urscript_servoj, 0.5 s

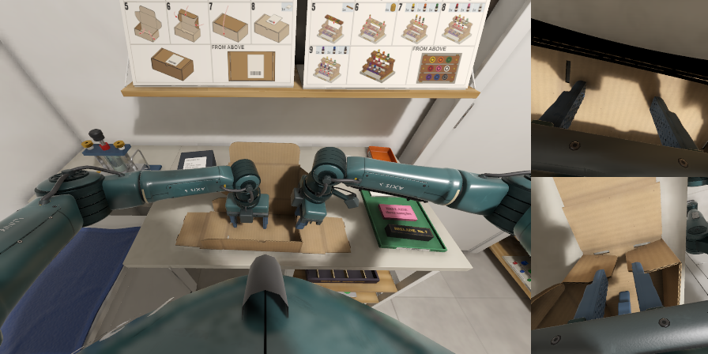R joints 68 38 -85 111 -109 79 -15, 406 -95 74, 5 15 -99, -100 4 -5, 31. L joints 67 21 -91 92 -113 82 -110, 425 47 15, 1 0 -100, -5 -100 0, 80. Torso joints 456. Base. Head 0 46. Camera 107 0 545, 70 0 -72, 0 -100 0
servoj([1.1855, 0.6674, -1.4870, 1.9343, -1.9101, 1.3747, -0.2680]) # right
rq_move(183) # right
servoj([1.1610, 0.3741, -1.5878, 1.6127, -1.9656, 1.4243, -1.9185]) # left
rq_move(71) # left
set_torso([0.456])
set_base([0.000, 0.000, 0.0000])
set_head([-0.0007, 0.8013])

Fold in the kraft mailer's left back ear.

servoj([1.1669, 0.6302, -1.4927, 1.8488, -1.8438, 1.3868, -0.3156]) # right
rq_move(211) # right
servoj([1.1436, 0.3665, -1.6030, 1.5932, -1.9689, 1.4136, -1.9275]) # left
set_torso([0.454])
set_base([0.000, 0.000, -0.0002])
set_head([-0.0023, 0.8009])
